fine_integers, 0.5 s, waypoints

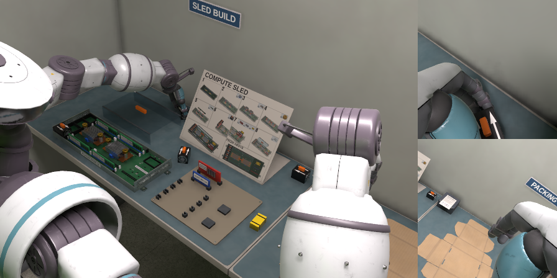R 429 -545 531, 0 0 -100, 100 0 0, 119, tips 21 -14 152, 30 130 154, 6 130 155. L 977 421 28, 15 -34 -93, -46 -86 24, 53, tips 21 -20 153, 34 -93 155, 9 -94 155. Base. Camera -206 -756 1133, 60 52 -60, 67 -75 2
42912,-54524,53106,22211,22211,-47,11900,2133,-1362,15190,2993,12959,15360,576,13026,15451,97723,42066,2819,27471,-6335,3220,5264,2107,-2027,15300,3363,-9258,15454,871,-9406,15460,0,0,0

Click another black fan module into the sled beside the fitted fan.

42913,-54515,53105,22221,22212,16,11900,2125,-1353,15192,2996,12954,15362,572,13023,15453,97715,42080,4956,27529,-6207,3114,3784,2257,-4081,14958,3268,-8113,15261,822,-8358,15228,-2,7,6
